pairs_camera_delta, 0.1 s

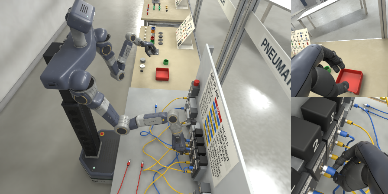R 235 307 1091, 38 52 76, -7 84 -54, 3, tips 12 37 124, 23 58 126, 1 53 125, -10 40 61, -21 40 55. L 51 -354 1524, 29 72 63, -81 54 -24, 27, tips 15 -26 124, 23 -68 125, 6 -68 126, -10 -41 66, -22 -39 60. Base. Camera 1981, 2 -68 -74

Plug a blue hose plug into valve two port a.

R: position x=+6 y=-2 z=+0 rotation rx=+0.0 ry=-0.1 rz=-0.1 grip=-3 thumb thumb_x=+7 thumb_y=+31 thumb_z=-14 index index_x=-3 index_y=-18 index_z=-7 middle middle_x=+5 middle_y=-13 middle_z=-8 ring ring_x=+0 ring_y=+1 ring_z=-2 little little_x=+0 little_y=+0 little_z=-1 | L: position x=+0 y=+0 z=+0 | base forward=+0 left=+0 turn_left=+0.0
